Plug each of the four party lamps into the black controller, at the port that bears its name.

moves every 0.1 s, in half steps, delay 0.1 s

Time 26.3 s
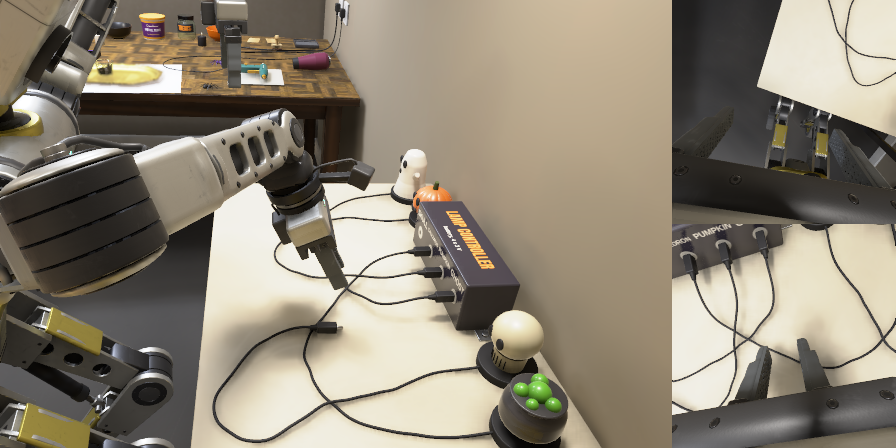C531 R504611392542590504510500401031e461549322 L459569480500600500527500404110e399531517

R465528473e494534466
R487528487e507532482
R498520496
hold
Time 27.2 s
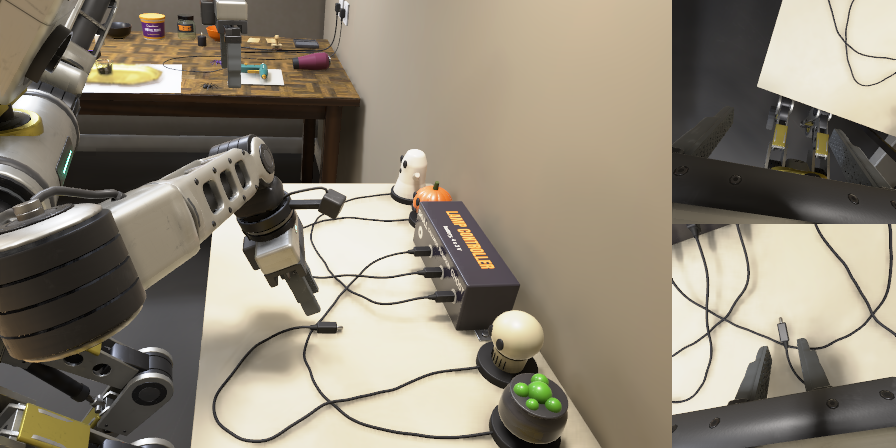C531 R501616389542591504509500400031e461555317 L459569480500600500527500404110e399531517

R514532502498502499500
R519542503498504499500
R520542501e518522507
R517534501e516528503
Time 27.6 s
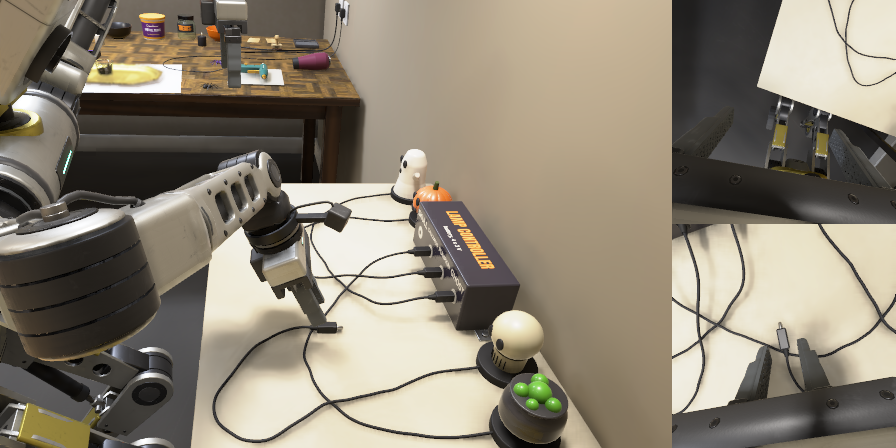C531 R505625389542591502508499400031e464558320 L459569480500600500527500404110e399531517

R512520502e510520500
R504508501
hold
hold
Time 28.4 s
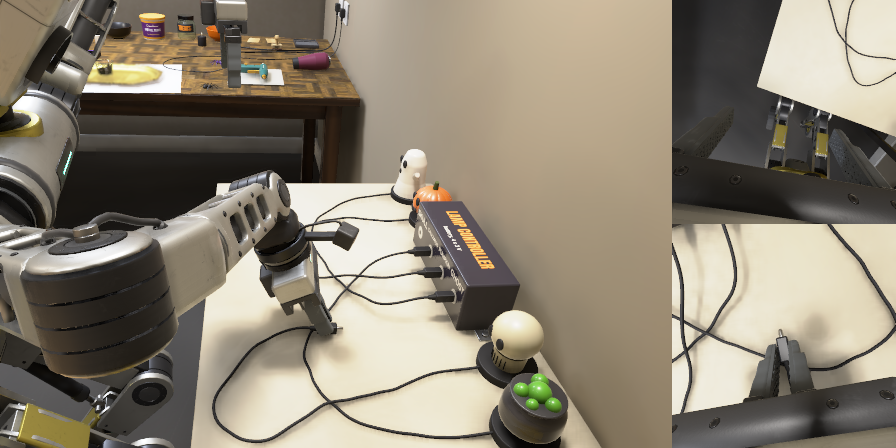C531 R507627389542591503508499400012e465561320 L459569480500600500527500404110e399531517

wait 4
R502500501
hold
R502500501
hold
hold
R504482501
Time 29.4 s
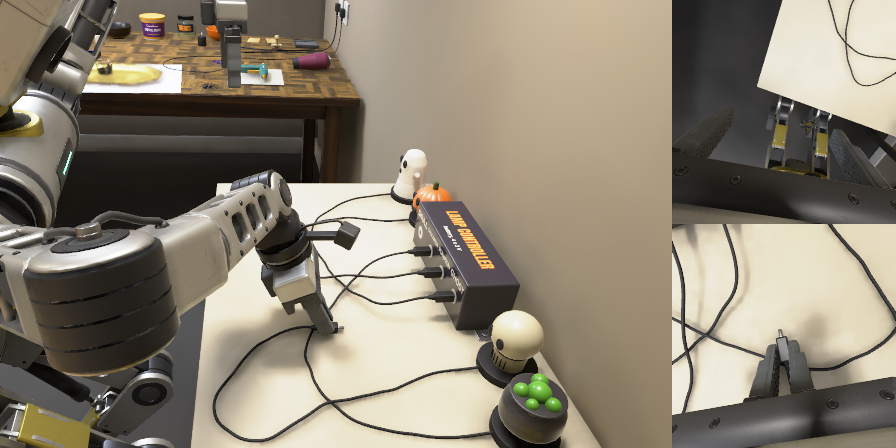C531 R507627389542591503508499400012e466561320 L459569480500600500527500404110e399531517

R512462507
R522446526
R530442548500498500500
R534458572500496500500
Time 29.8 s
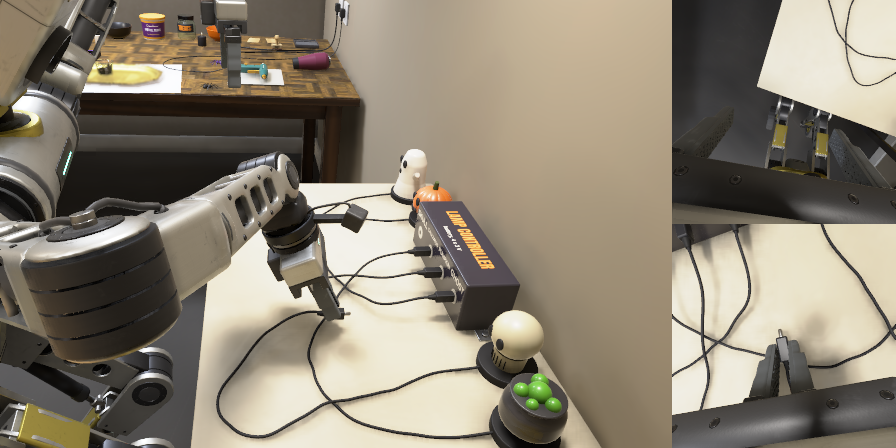C531 R510618393542591503508499400012e467556325 L459569480500600500527500404110e399531517

R534480588500496500500
R534494593501496498500e534484591
R535498596501496498500e528490591
R535500596501496498500e527500593
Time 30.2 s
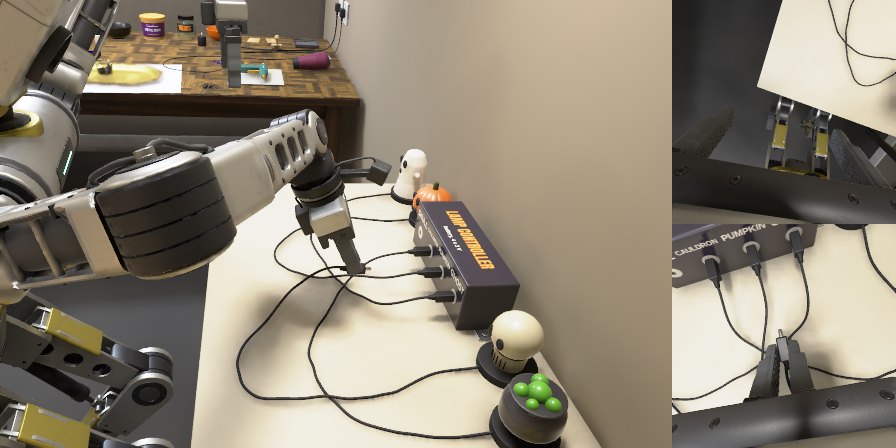C531 R519614415542591504511499401012e475553345 L459569480500600500527500404110e399531517

R535500596501496498500e523508592
R538502592501496498500e517514592
R546508585500496500500e511522590
R553514565
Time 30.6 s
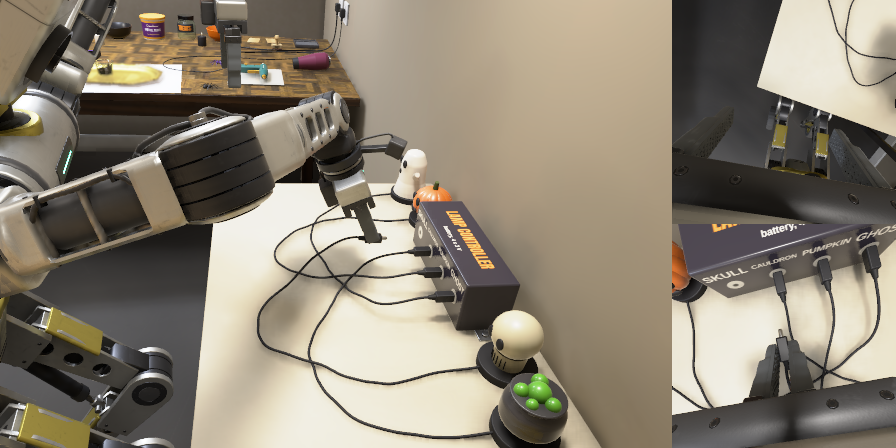C531 R526614434542591505514500401012e479556366 L459569480500600500527500404110e399531517

R554520545
R546518523
R534514510
R517506501
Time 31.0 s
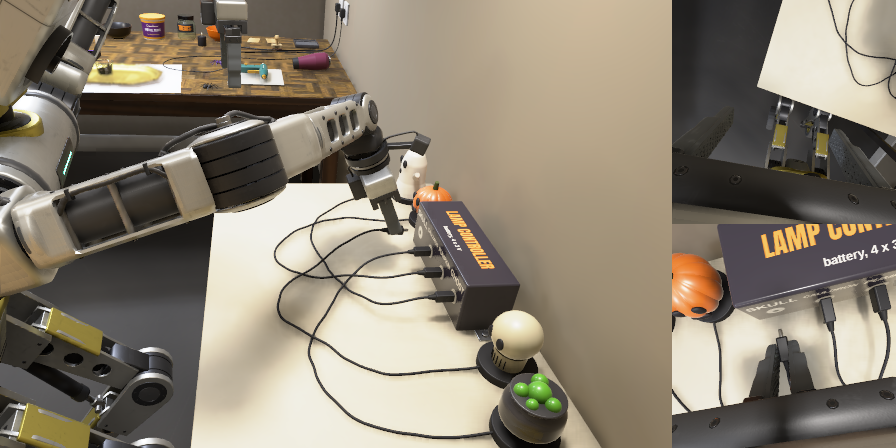C531 R537619443541591506514500401012e480562376 L459569480500600500527500404110e399531517

R506502499
hold
hold
hold
R508500499
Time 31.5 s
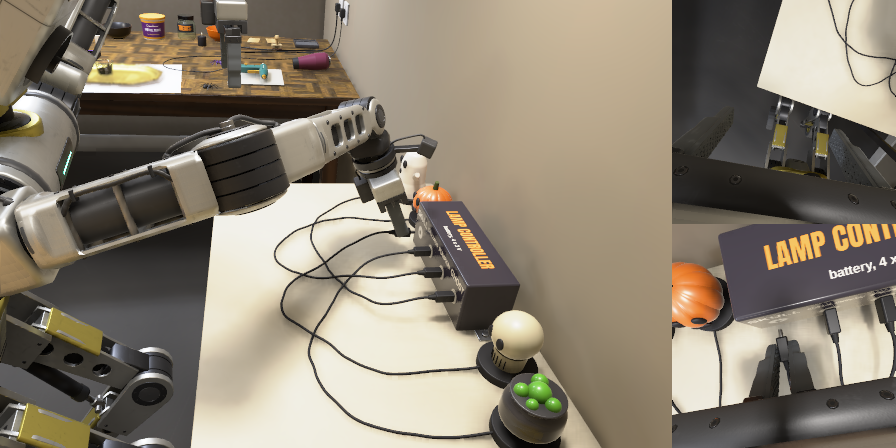C531 R538619443542591506514500401012e480562377 L459569480500600500527500404110e399531517

R514500502
R516500503
R519500503
R522500502501500498500
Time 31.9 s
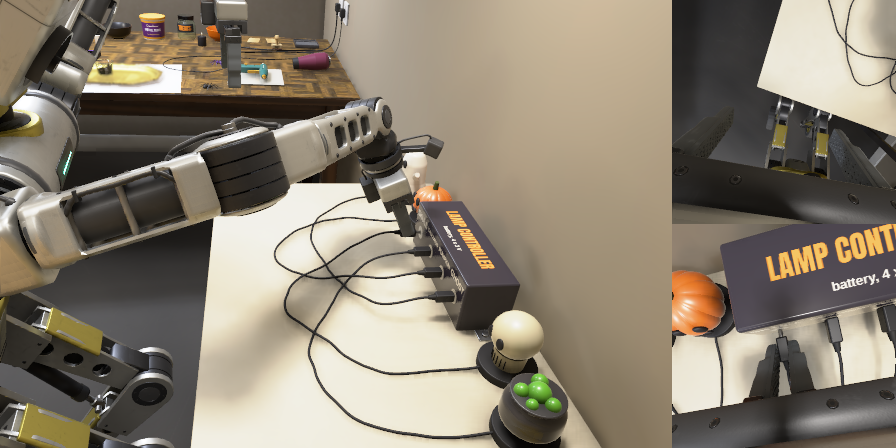C531 R541619443541591506514500401012e480564379 L459569480500600500527500404110e399531517

R524500502
R529500503502500494500
R527500502
R526500503
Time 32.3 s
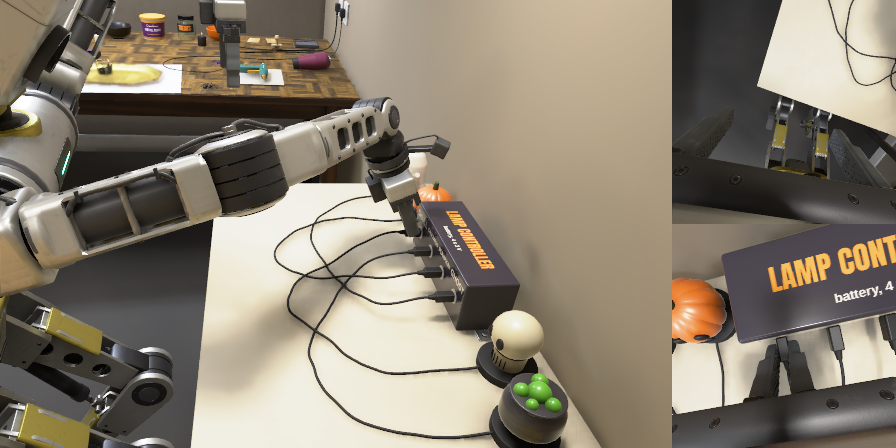C531 R542619443540591506514500401012e480566381 L458568480501600500527500404110e399531517

hold
R526500500502500491500
hold
hold
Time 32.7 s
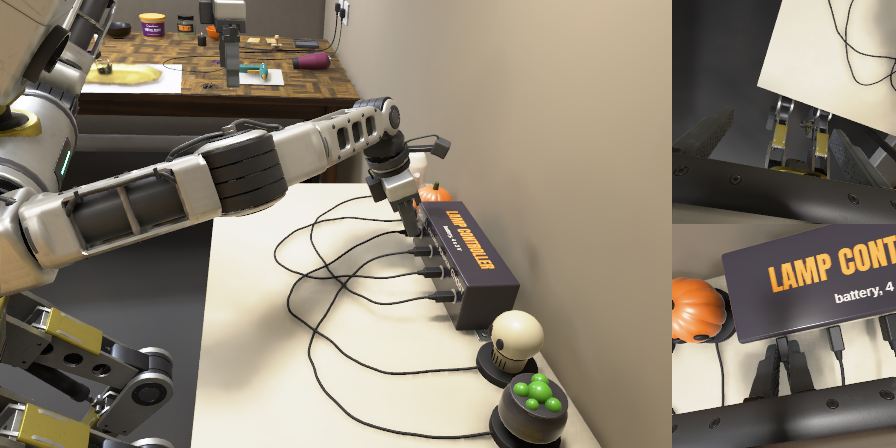C531 R543619443540591505515499401012e480566381 L459568480500600500527500404110e399531517

R513500500502500494500
R501500498
R498500499503500497500
R498498499
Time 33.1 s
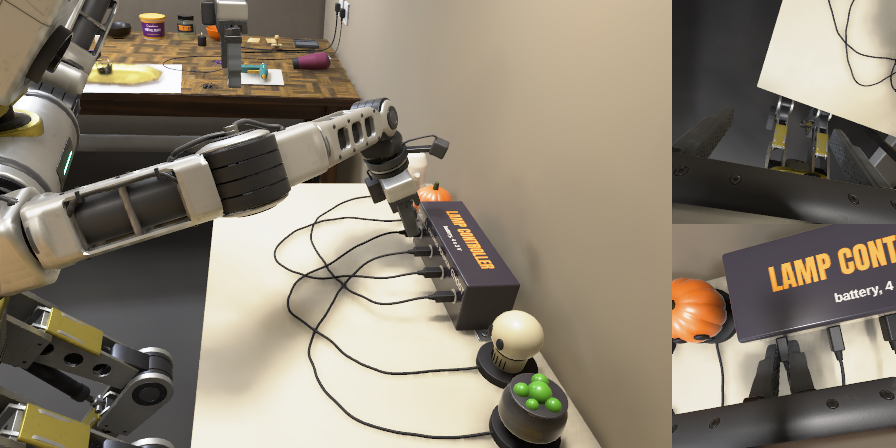C531 R543619443542591506515500401012e480565379 L459569480500600500527500404110e399531517

hold
hold
R498498499500500500519
hold
hold
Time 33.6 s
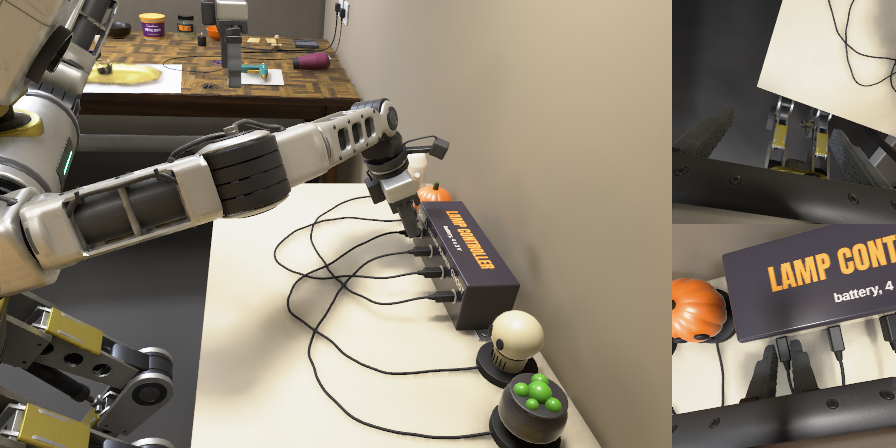C531 R542619443542591507515501401031e480564379 L459569480500600500527500404110e399531517

hold
R494492501
R487476500
R477454496500500500510
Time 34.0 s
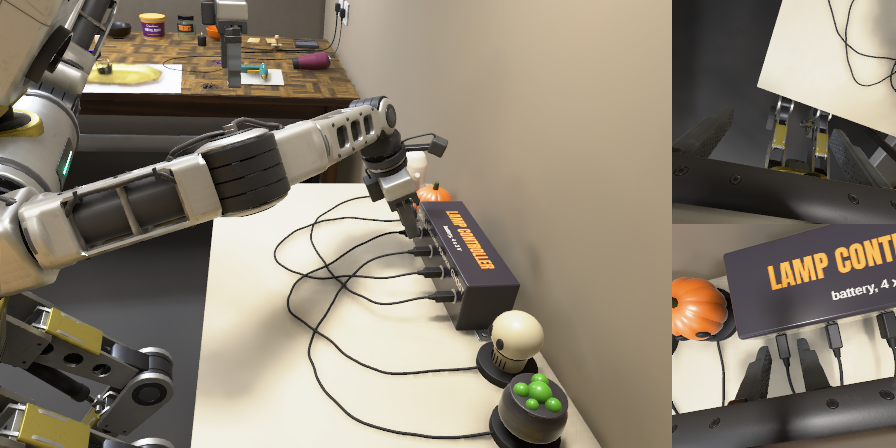C531 R541616443542591507515500401031e480563378 L459569480500600500527500404110e399531517

R463432495
R450422492500502500540
R442422491
R441430493499500502538
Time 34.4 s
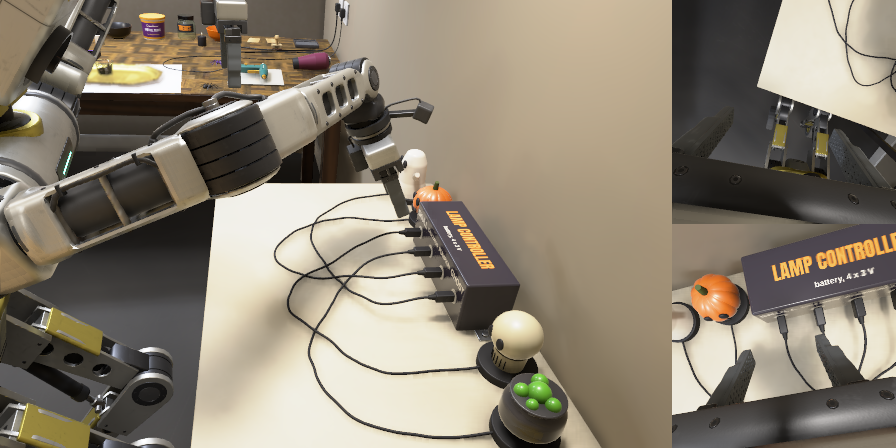C531 R531600441542590507514501401081e477553373 L459569480500600500527500404110e399531517

R445440491
R457454493
R470470496e485474490
R483484499
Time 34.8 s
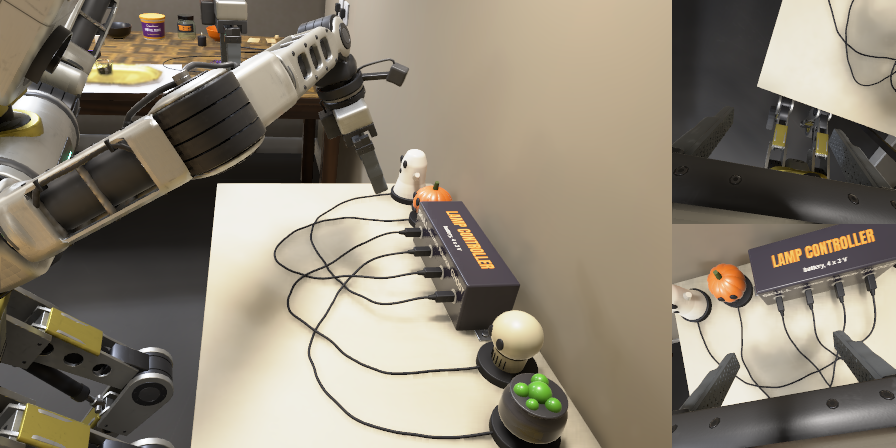C531 R520589440542591506514500401109e473546369 L459569480500600500527500404110e399531517

R493494499
hold
R500500500
hold
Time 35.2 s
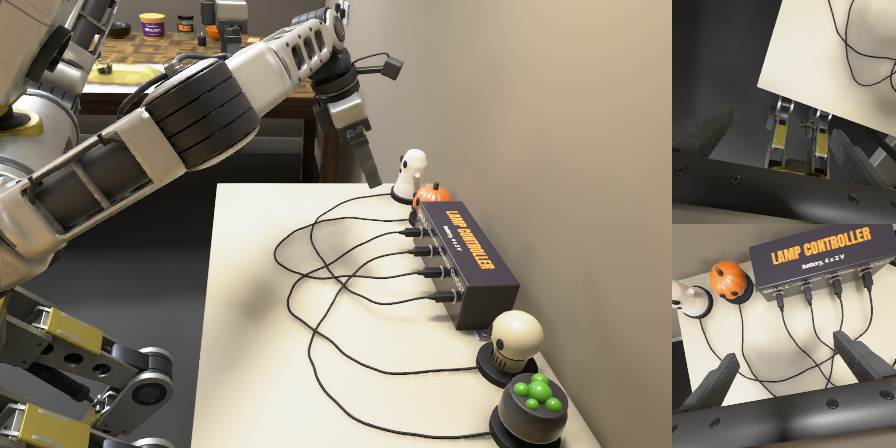C531 R520589440542591506514500401109e473545369 L459569480500600500527500404110e399531517

hold
hold
hold
hold
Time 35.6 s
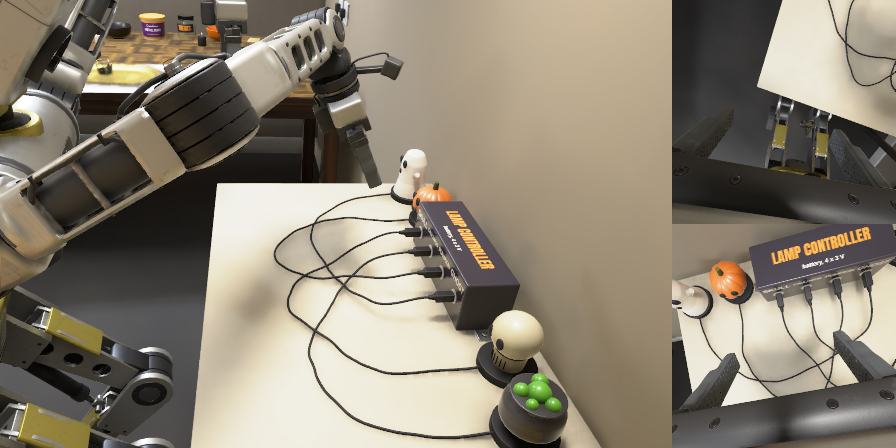C531 R520589440542591506514500401109e473545369 L459569480500600500527500404110e399531517

hold
hold
hold
hold
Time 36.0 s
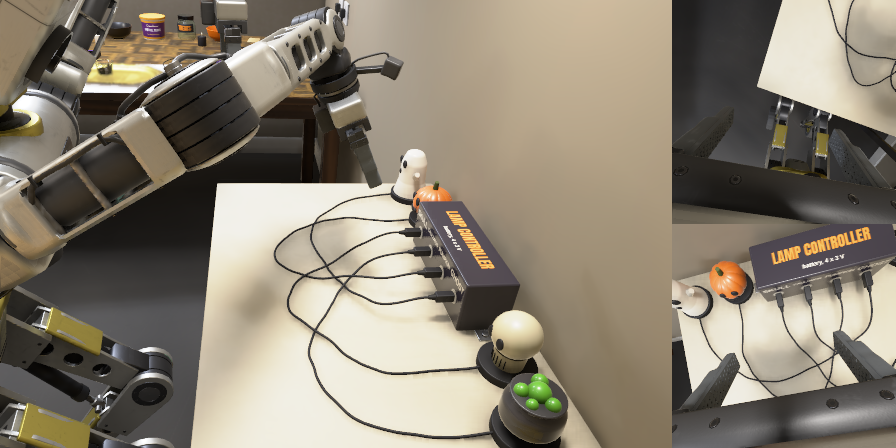C531 R520589440542591506514500401109e473545369 L459569480500600500527500404110e399531517

done
